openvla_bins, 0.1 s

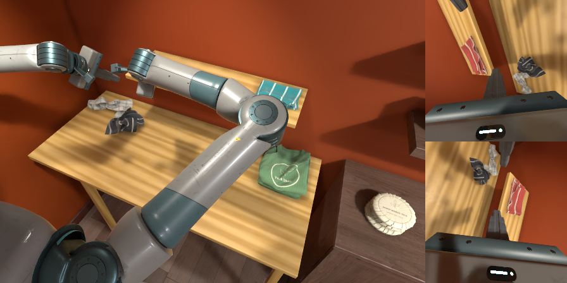R -212 -203 926, -14 -3 99, 21 -98 0, 0. L -369 -240 986, 33 0 94, -46 88 16, 0. Base. Camera 983, 2 -67 -74

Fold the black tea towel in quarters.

130 136 131 127 122 138 0 127 139 139 130 125 123 0 128 128 128
